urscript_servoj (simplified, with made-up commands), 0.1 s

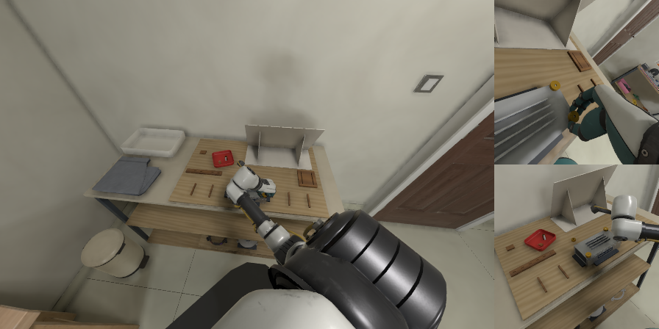R joints 6 12 91 -25 -106 99, 359 -411 81, 0 0 -100, -28 -96 0, 18, tips 14 30 124, 25 62 126, 6 63 126, -10 43 56, -22 42 50. Torso joints 456. Base. Head -39 45. Camera 54 -55 760, 55 -44 -71, -63 -78 0
servoj([0.1109, 0.2062, 1.5899, -0.4432, -1.8526, 1.7248])
rq_move(208)
set_thumb([0.014, 0.030, 0.124])
set_index([0.025, 0.062, 0.126])
set_middle([0.006, 0.063, 0.126])
set_ring([-0.010, 0.043, 0.056])
set_little([-0.022, 0.042, 0.050])
set_torso([0.456])
set_base([0.000, 0.000, 0.0000])
set_head([-0.6806, 0.7923])

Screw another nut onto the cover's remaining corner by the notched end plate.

servoj([-0.0212, 0.2477, 1.7362, -0.3956, -1.6488, 1.4455])
rq_move(187)
set_thumb([0.014, 0.025, 0.124])
set_index([0.025, 0.068, 0.125])
set_middle([0.006, 0.068, 0.126])
set_little([-0.021, 0.042, 0.051])
set_base([0.000, 0.000, 0.0003])
